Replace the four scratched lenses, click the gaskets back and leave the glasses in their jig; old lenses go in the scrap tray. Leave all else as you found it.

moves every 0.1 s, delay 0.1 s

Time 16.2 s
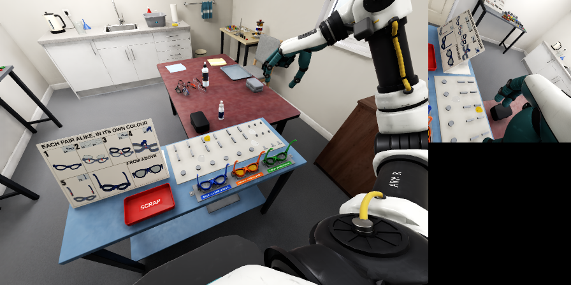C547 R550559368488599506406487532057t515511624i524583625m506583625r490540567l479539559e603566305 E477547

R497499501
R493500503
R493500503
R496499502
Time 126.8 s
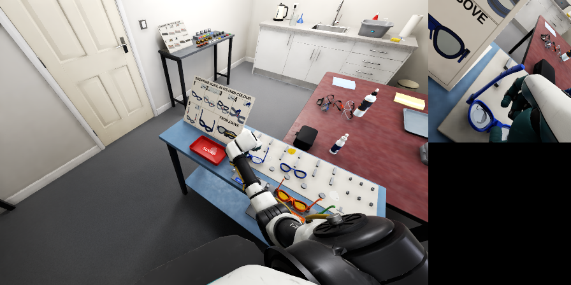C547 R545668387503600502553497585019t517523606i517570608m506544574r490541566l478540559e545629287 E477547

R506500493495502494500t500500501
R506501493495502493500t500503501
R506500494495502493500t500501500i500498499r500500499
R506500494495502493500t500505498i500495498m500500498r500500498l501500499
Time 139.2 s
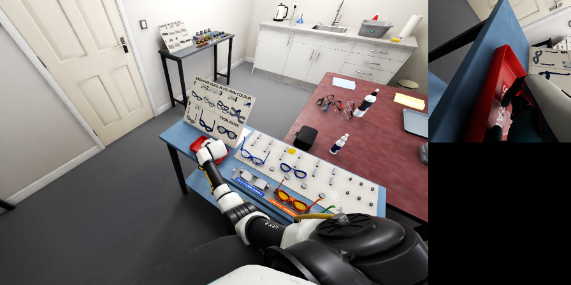C547 R496679393527591530430497571018t517524606i517571608m506545565r490542557l479541552e521627287 E477547

Rt498493501i499507500m500499502r500500502l500499502
Rt498494500i499504500m500499505r500498503l500498503
Rt498495500m500499507r500499506l501498503
Rm500500506l501498503
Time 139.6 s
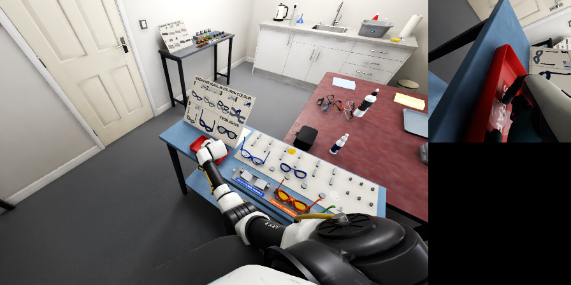C547 R496679393527591530430497571027t516518607i516577608m506544567r490541559l478540554e521626287 E477547

Rt501499500m500500504r500500504l501499503
Rt501501500l500500502
Rm500500501r500500502l500500502
Rm500500501
Rr500500501l500500502
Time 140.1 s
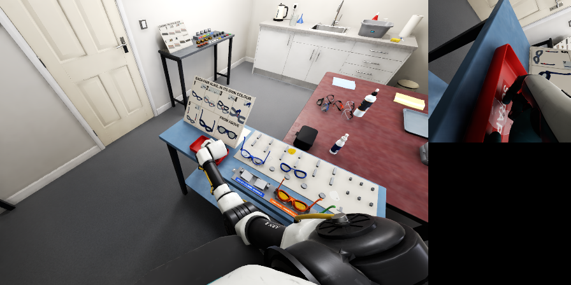C547 R496679393527591530430497571028t516517607i516577608m506543574r490540565l479539558e521627287 E477547

R499497499
R499492499
R499485499
R500481499
R500481498
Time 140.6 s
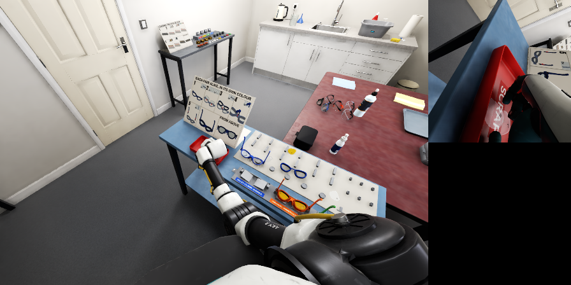C547 R496677393527591530430497571028t516517607i516577608m506543574r490540566l478539560e521627286 E477547

R500482499
R499484499
R499489499
hold
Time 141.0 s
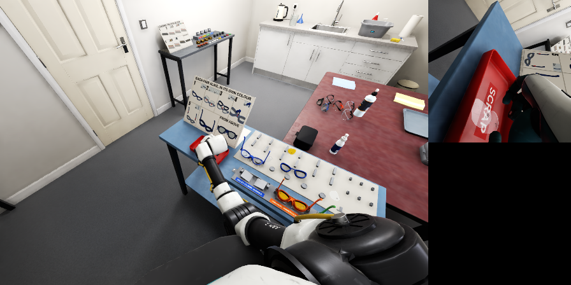C547 R496670393527591530430497571028t516517607i516577608m506543574r490540566l478539560e521627286 E477547

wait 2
Rt500499501i500501502m500500501
Rt501495508i500507510m500501512
Rt502486515i502518516m499509532
Rt499477515i505524513m499537546
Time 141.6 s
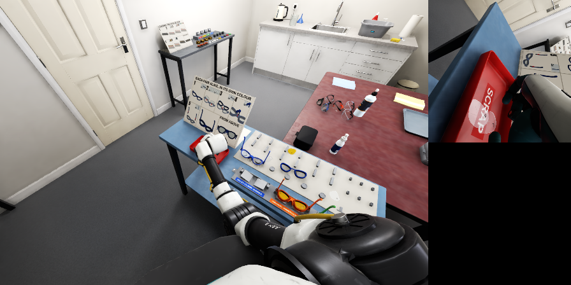C547 R496669393527591530430497571030t516516609i516579612m506543577r490540566l478539560e520627286 E477547

Rt499477508i507519506m500559537
Rt499486502i506509501m501546518
Rt499494499i503503500m501528502
Rt499498499m501511499
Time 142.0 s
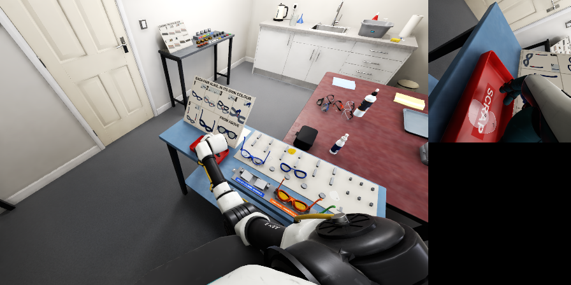C547 R496669393527591530430497571095t516490624i522605624m505595626r490540566l478539560e520627286 E477547

hold
R500495499500501501500t499511501i500493501m500492500
R500486499499503503500t500517502i500488501m500488500
R501474500497505506500t500516501m500488500
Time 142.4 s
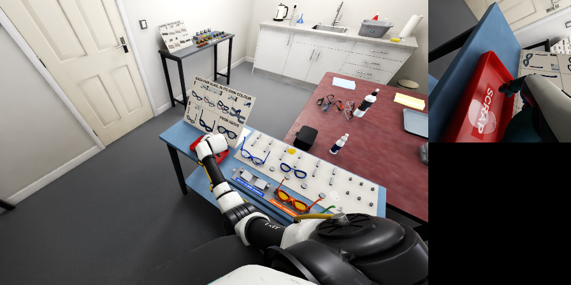C547 R496669393527591530430497572096t515491623i523602625m506604625r490540566l478539560e520627286 E477547

R501460500496507510500t500512500i501495498m500488500
R501450500495509513500t500504500i501493499m500488500
R501445500494510515500t500506500i500490500m500495500
R501442500493511515500i500495500m500495500
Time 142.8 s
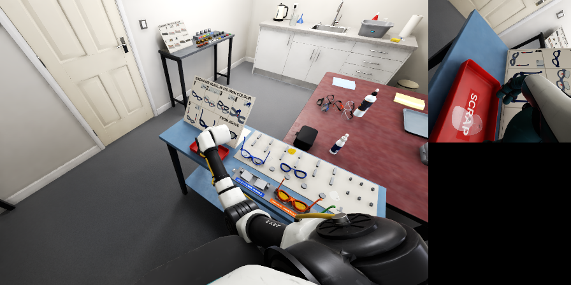C547 R496658393520595525436493577067t515508624i524592625m506589625r490540566l478539560e522626289 E477547

R502442500493511515500i500496500
R502443500493511515500i500499500
R502444500493511515500t500508499i500495500m500495499r500500498l501501498
R501445500493511515500t500503500i500498500m500498500r500501500l501500500
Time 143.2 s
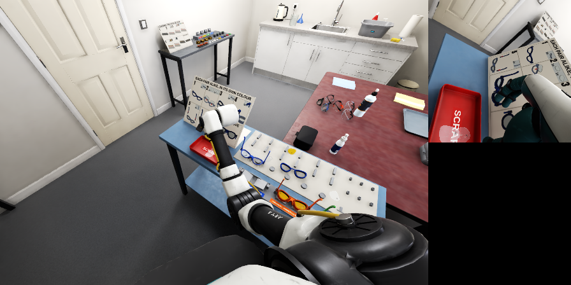C547 R496636393502599514450489586056t515512625i524584626m506582625r490540566l478539560e524622297 E477547

R501447500494510514500t500499500m500501500r500500501
R502451499495509513500l500500501
R501461499496507510500t500497500
R501472499497505507500
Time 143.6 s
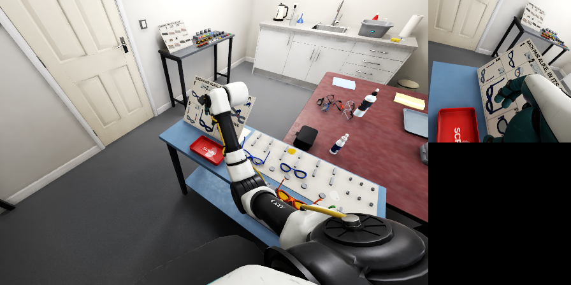C547 R496613393482598506468488594052t515514624i524581626m506581625r490540566l479539560e527616305 E477547

R500485499
R499494498499501501500
R499498498
hold
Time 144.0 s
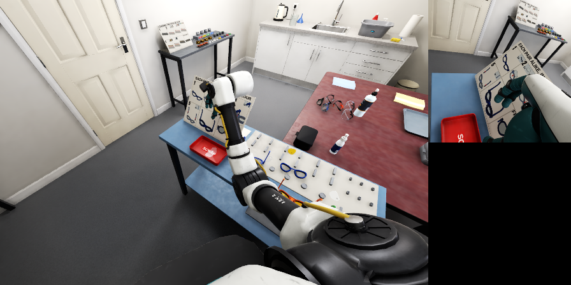C547 R496606393476597504473489596053t515513624i524581626m506581625r490540566l479539560e527613308 E477547

hold
B502501497
B506505490
B513509481
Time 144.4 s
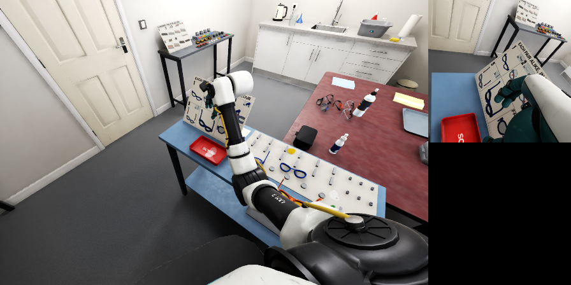C547 R496606393476597504473490596054t515513624i524581626m506581625r490540566l479539560e527613309 E477547

B520514471
B526518462
B532523452
B536525446
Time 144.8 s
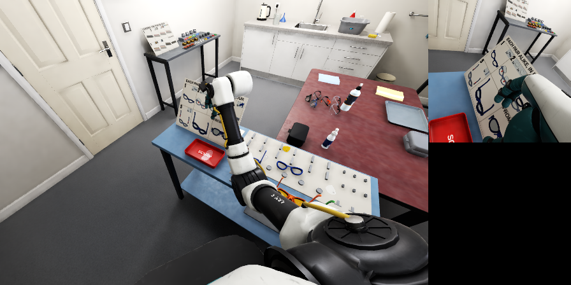C547 R496606393476597504473489596054t515513624i524581626m506581625r490540566l479539560e526613308 E477547

B540527440
B545530434
B547531431
B549532428
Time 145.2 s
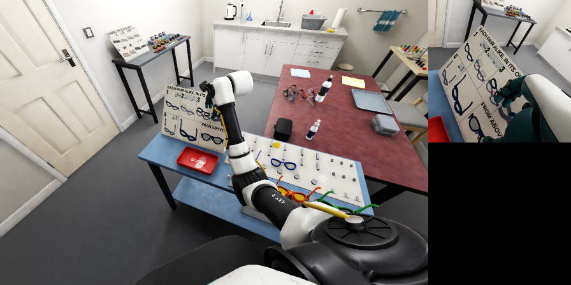C547 R496606393476597504473489596054t515513624i524581626m506581625r490540566l479539560e527613308 E477547

B549532427
B550533426
B549532429
B546531432
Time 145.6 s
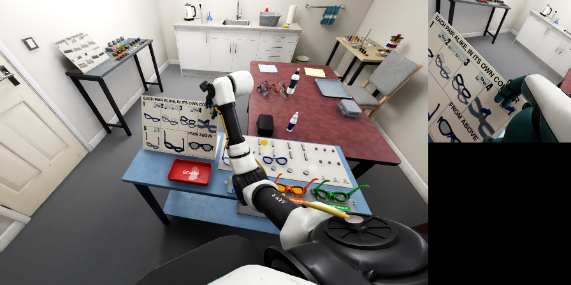C547 R497606393476597504473490596054t515513624i524581626m506581625r490540566l479539560e529613308 E477547

B543529436
B539526442
B534523450
B529520457
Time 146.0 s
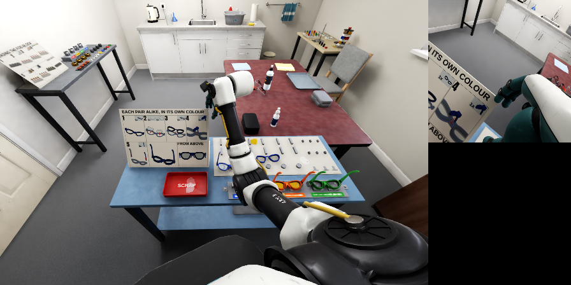C547 R497606393476597504473490596054t515513624i524581626m506582625r490540566l479539560e529613308 E477547

B523516466
B516512475
B509507485
hold
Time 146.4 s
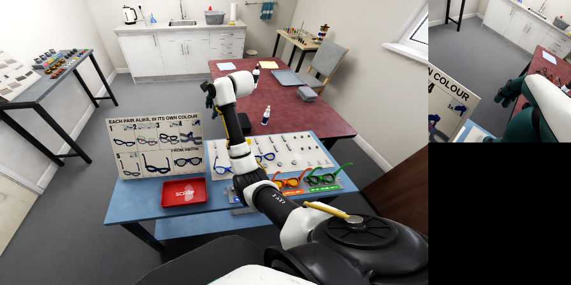C547 R497606393476597504473490596054t515513624i524581626m506582625r490540566l479539560e529613308 E477547

hold
hold
hold
R496499500
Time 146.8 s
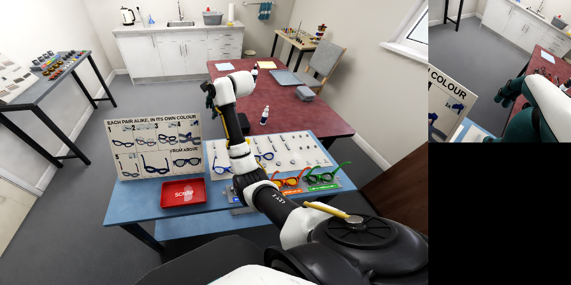C547 R497606393476597504473489596054t515513624i524581626m506582625r490540566l479539560e527613309 E477547

hold
hold
hold
hold
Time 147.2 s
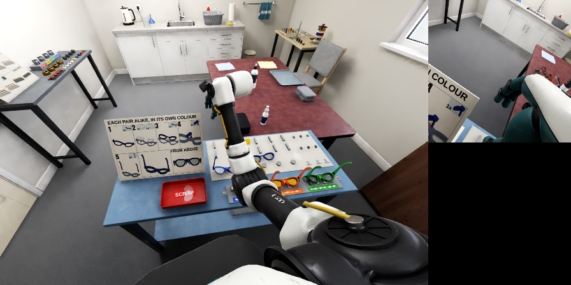C547 R496606393476597504473490596054t515513624i524581626m506582625r490540566l479539560e527613308 E477547

hold
hold
R501506493
R504516486
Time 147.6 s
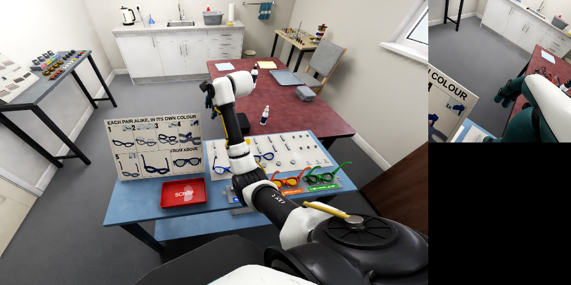C547 R496606393476597504473490596054t515513624i524581626m506582625r490540566l479539560e527613308 E477547

R509528477500501501500
R512535472
R513539470500501501500
R512540469499501501500
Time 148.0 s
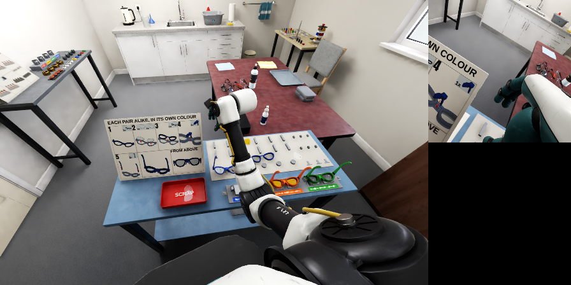C547 R500618384475597504474489596054t515513624i524581626m506582625r490540566l479539560e533621299 E477547

R512541469499501501500
R512542469499501501500
R512541469500501501500
R512542470500501501500
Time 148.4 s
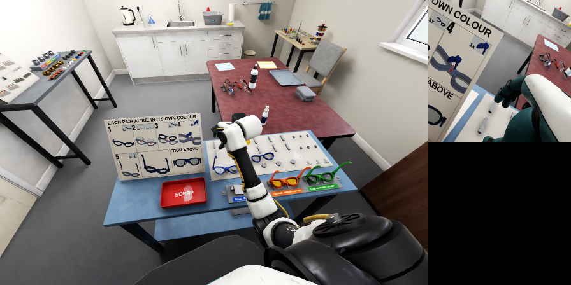C547 R505635373474596504476490596054t515513624i524581626m506582625r490540566l479539560e543630283 E477547

R509544474500501501500
R505547480
R499548488
R495546495
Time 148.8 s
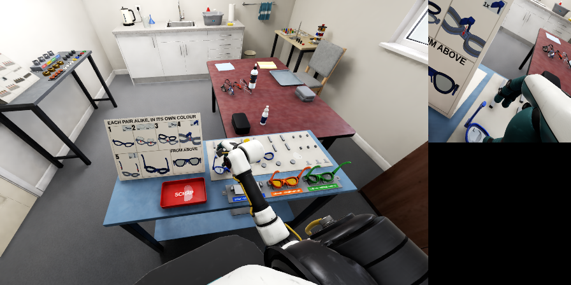C547 R509654364473596504477489597054t515513624i524581626m506582625r490540566l479539560e550635267 E477547

R494536499
R496524500
R498512500
hold
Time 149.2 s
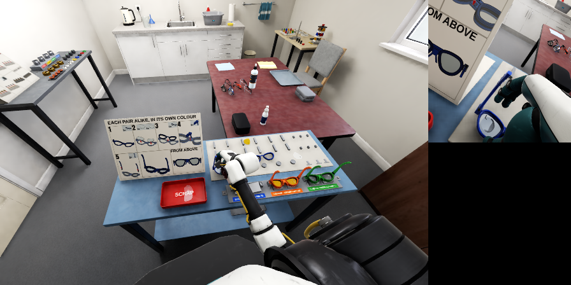C547 R507667363473596504477489597054t515513624i524581626m506582625r490540566l479539560e548636262 E477547

hold
hold
R497504500499499500500
R495510500499498501500
R495512500
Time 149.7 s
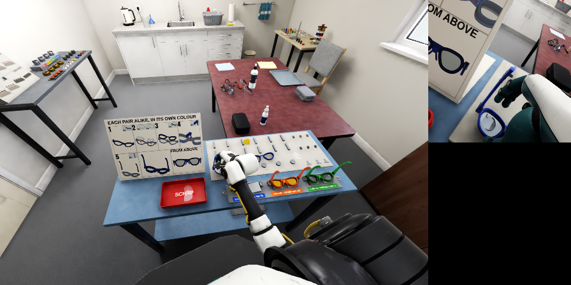C547 R507668363473596503476490597054t515513624i524581626m506582625r490540566l479539560e547636262 E477547

R497510499
R499505499
hold
hold
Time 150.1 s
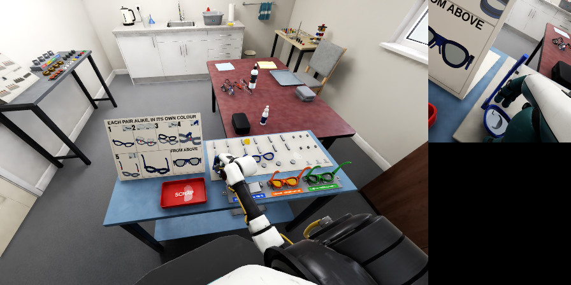C547 R506673363472596502475490596054t515513624i524581626m506582625r490540566l479539560e546636262 E477547

Rt500505500i500495500m500495500
hold
Rt500505500i500495500m500495500
Rt500504500i500495500m500495500
